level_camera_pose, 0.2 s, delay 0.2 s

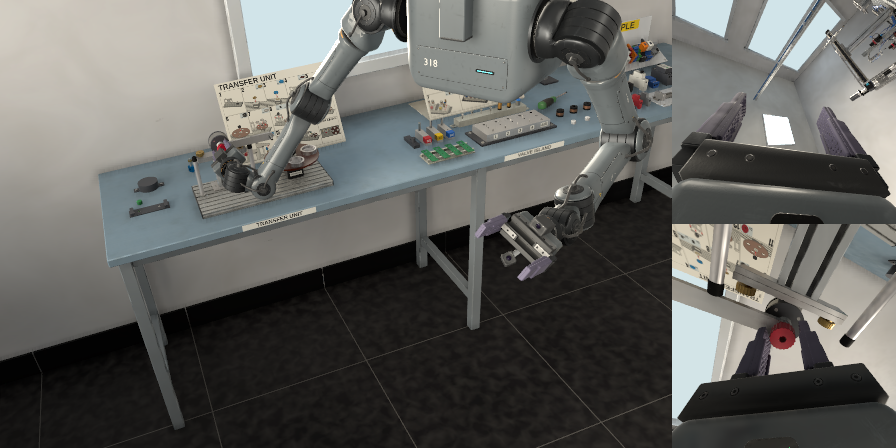R -438 877 1818, -34 0 94, -78 56 -28, 39. L 235 672 906, -66 -28 -70, 58 40 -71, 94. Base. Camera 1871, -5 55 84, 100 9 0
R391719705466500594422556472039 L559668476434472430558540429094 B500500500

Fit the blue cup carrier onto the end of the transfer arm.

R391719705466499594491600497039 L559668477
